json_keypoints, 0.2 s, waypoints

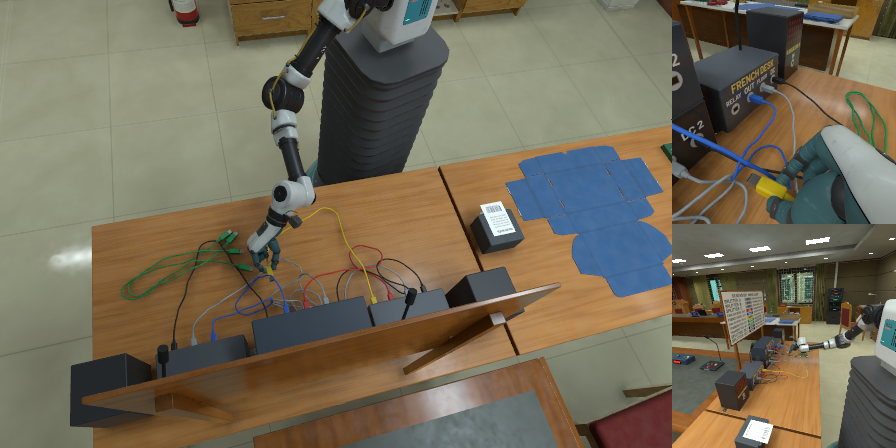R 429 -663 92, 54 -8 -84, -11 -99 2, 2, tips 16 35 124, 16 59 125, 7 45 62, -10 43 56, -22 42 51. Base. Camera 846 -792 1231, -35 29 -89, 50 86 8
{"arm": {"points": [363.9, -653.6, 192.6, 429.8, -651.7, 91.7, 427.4, -674.0, 92.2], "thumb": [15.9, 34.7, 123.8], "index": [15.7, 59.4, 124.9], "middle": [6.5, 44.9, 62.4], "ring": [-10.3, 43.1, 55.6], "little": [-22.1, 42.2, 50.6]}, "base": [0.0, 0.0, 0.000]}

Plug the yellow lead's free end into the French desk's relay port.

{"arm": {"points": [365.0, -658.1, 193.8, 430.5, -656.9, 92.8, 428.7, -676.8, 93.3], "thumb": [19.9, 56.7, 114.8], "index": [19.7, 37.4, 114.9], "middle": [6.5, 45.0, 62.4], "ring": [-9.6, 41.8, 56.9], "little": [-21.7, 42.2, 50.5]}, "base": [0.0, -0.1, -0.001]}
